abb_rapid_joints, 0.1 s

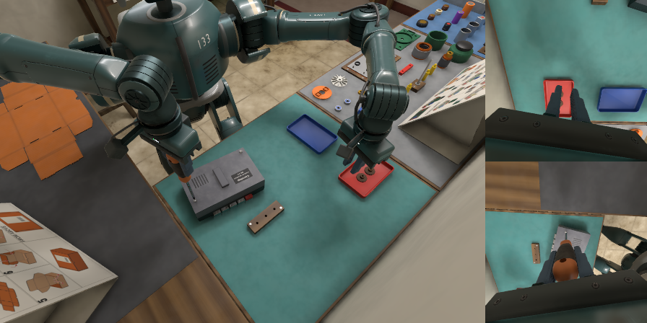R joints 141 24 -121 97 -46 83 115, 416 -98 221, 0 -1 -100, -84 -54 1, 31. L joints 105 49 -98 86 -80 94 -48, 512 285 111, 0 0 -100, -100 -9 0, 18. Torso joints 263. Base. Camera 756 -77 676, -53 18 -83, 39 92 -5
T_ROB_R: MoveAbsJ [140.7,24.0,-120.5,97.3,-45.8,82.5,114.7], vmax, fine, tool0;
T_ROB_R: g_MoveTo 31.5;
T_ROB_L: MoveAbsJ [105.1,48.8,-97.8,86.2,-80.3,94.4,-47.7], vmax, fine, tool0;
T_ROB_L: g_MoveTo 17.9;
Set_torso [263.5];
Set_base [0.0,0.0,0.0];

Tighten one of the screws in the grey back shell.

T_ROB_R: MoveAbsJ [136.3,26.9,-114.3,98.1,-50.6,85.4,89.2], vmax, fine, tool0;
T_ROB_R: g_MoveTo 0.5;
Set_base [-0.2,0.0,0.0];
